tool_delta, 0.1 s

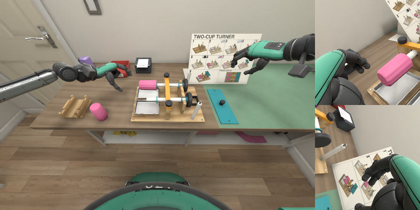R 353 251 398, 6 91 41, -69 -26 67, 41, tips 15 19 124, 24 75 126, 6 75 126, -10 40 66, -22 39 60. L -161 331 410, 47 87 14, -37 34 -86, 78, tips 15 0 124, 23 -93 126, 6 -93 125, -10 -40 66, -21 -39 59. Base. Head 0 46. Camera 493, 0 78 62, 100 0 0

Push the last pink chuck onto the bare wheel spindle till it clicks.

R500500500500500500499t500500500i500499499m500500500l500500500 L491522484494490517501t500500500i500500500m500500500r500500499l500500501 B500500500
